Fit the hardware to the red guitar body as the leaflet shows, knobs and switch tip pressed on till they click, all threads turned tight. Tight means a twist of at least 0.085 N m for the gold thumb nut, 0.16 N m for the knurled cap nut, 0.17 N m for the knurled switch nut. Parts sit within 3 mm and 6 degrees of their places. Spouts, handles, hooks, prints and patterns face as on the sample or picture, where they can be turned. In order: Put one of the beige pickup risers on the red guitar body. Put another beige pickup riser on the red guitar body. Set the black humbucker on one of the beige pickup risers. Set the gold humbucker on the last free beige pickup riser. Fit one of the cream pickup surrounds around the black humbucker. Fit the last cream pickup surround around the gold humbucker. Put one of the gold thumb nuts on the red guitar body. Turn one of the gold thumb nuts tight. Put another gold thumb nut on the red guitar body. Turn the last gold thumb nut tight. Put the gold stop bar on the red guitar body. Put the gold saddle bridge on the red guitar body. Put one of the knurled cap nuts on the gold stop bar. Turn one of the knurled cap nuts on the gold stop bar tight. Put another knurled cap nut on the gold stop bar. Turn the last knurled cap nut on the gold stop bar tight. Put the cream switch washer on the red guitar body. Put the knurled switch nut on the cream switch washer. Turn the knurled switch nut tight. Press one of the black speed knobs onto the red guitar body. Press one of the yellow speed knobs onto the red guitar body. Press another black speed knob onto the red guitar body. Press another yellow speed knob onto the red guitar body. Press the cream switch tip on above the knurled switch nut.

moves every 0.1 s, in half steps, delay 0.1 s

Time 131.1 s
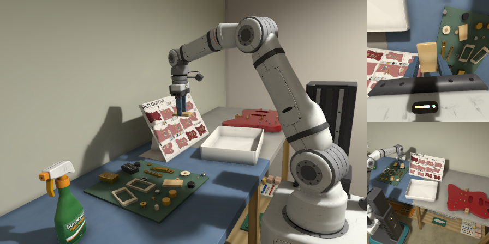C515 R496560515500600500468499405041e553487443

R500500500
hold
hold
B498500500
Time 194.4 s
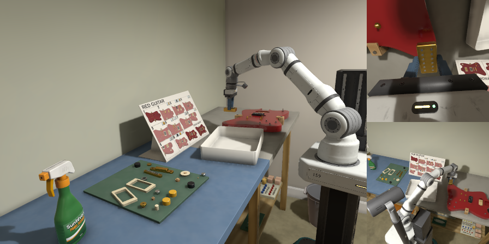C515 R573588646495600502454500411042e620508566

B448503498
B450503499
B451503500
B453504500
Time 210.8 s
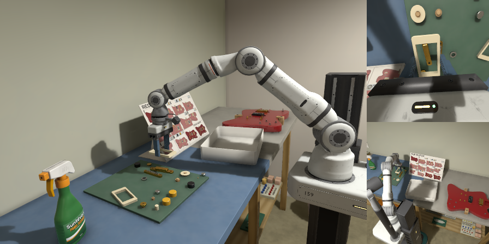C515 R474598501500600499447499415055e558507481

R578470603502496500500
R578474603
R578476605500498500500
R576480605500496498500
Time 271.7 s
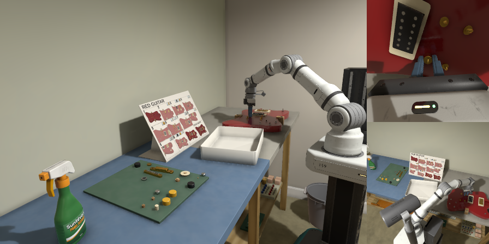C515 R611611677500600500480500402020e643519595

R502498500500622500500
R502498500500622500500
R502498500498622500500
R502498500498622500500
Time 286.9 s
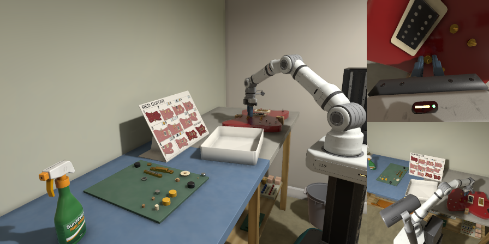C515 R611611677500600500519500402020e643519595

R500500500500502500505
hold
hold
hold
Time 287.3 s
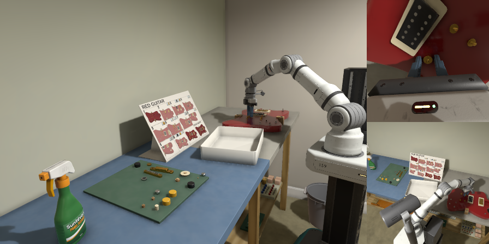C515 R611611677500600500519500402030e643519595

hold
hold
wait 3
R500480500
R498460496
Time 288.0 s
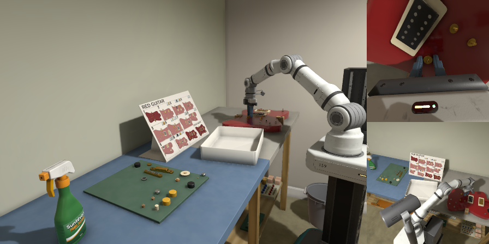C515 R611611677500600500518500402025e643519595

R484442479500496500500
R465438456500492500500
R441444432500490500500
R428458413500490500505
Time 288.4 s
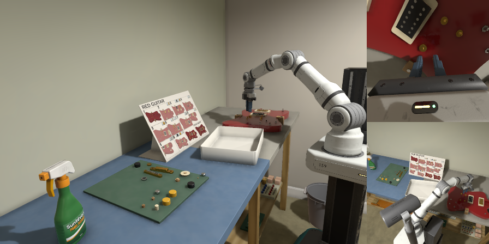C515 R607599672500600501522501402025e642513591

R419472404498490500500
R417478400498488500500
R417482400500488500500
R417486400500488500500
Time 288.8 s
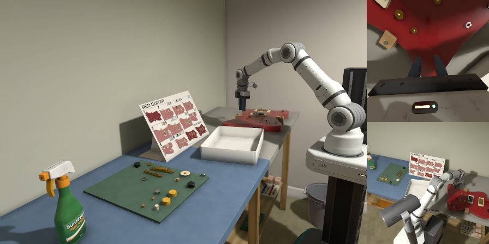C515 R590593652500600500530500404030e637504579

R415488400500488500500
R415492400498488500500
R416496398498490500500
R417500400498490500500
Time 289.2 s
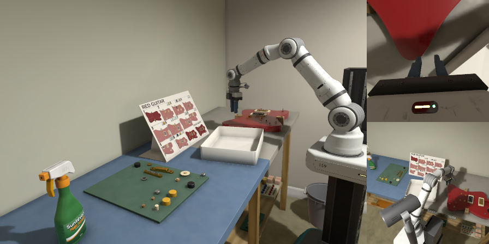C515 R573591632500600500537500407030e630498568

R415504400500488500500
R415508400500488500500
R417510400500488500500
R417514400498488502500
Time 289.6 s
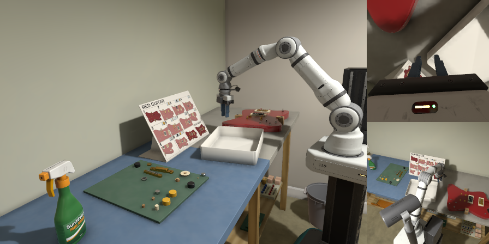C515 R555592611501600501544500410030e623497558

R415516400498488502500
R417516402498488500500
R421514407500490500500
R430514415500490500500
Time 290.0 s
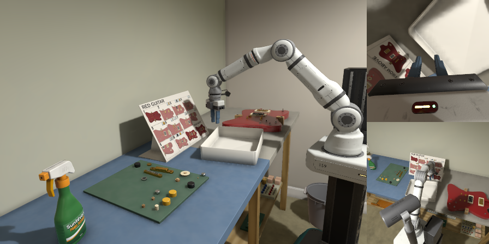C515 R538595591501600500552500415030e614500551

R443510432500492502500
R458508449498494500500
R478504474
R491502491
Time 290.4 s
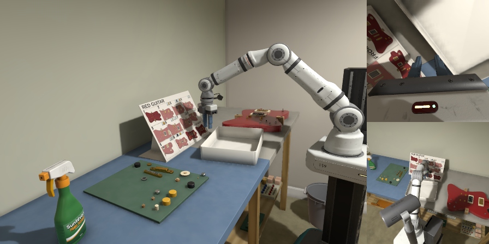C515 R527597578501600500556500417030e607504545

R500500500500500502500
hold
hold
B501500501
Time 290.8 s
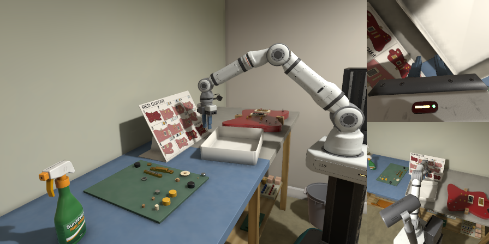C515 R527598578500600500556500417030e607504544

B507500509
B517500523
R496500494 B523501535
B521500537
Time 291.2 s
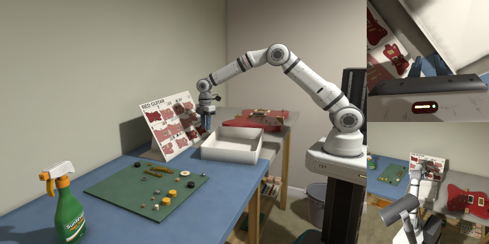C515 R523598572500600500558500418030e605504541

B511500529
B507501516
R504498506 B511502508
B521503506
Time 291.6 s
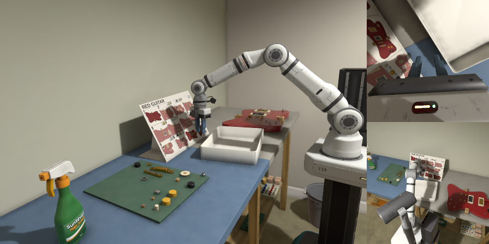C515 R517597560500600500562500422030e599504532

B529502505
B537502503
B543501501
B548501501
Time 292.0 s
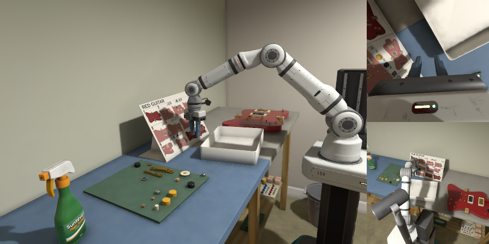C515 R508597547500600500564500423030e592504522

B551501501
B554501502
B556501502
B555501502
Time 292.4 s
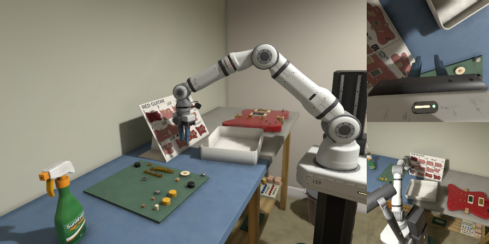C515 R494598529500600500564500423030e579504506

B552501502
B548501502
B543501501
B537502501
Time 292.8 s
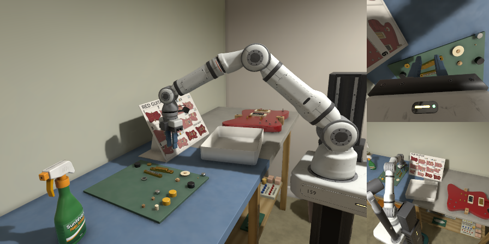C515 R480598511500600500565500424030e565504489

B530502500
B521502498
B512502495
hold
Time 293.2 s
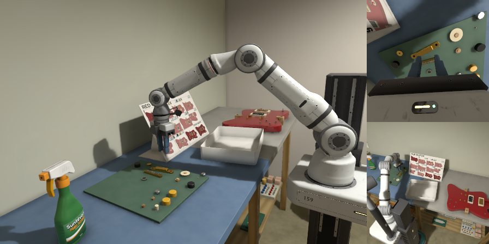C515 R473598501500600500566500425030e557504478

hold
hold
hold
hold
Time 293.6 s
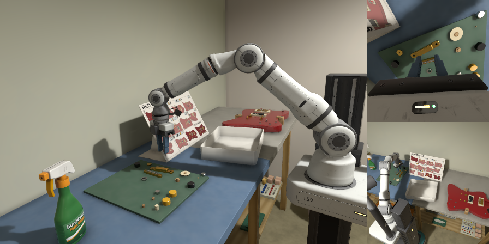C515 R473598501500600500566500425030e556504477

R487506513 B500500500
R472512528
R449522546
R436530557
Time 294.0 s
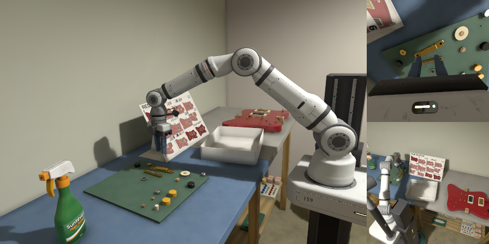C515 R469599504500600500566500425030e554507478

R430538563
R434544561
R453544543
R472540524
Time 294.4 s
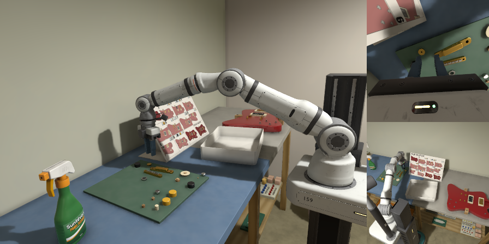C515 R456607517500600500566499425030e543525486

R489524509
hold
hold
hold
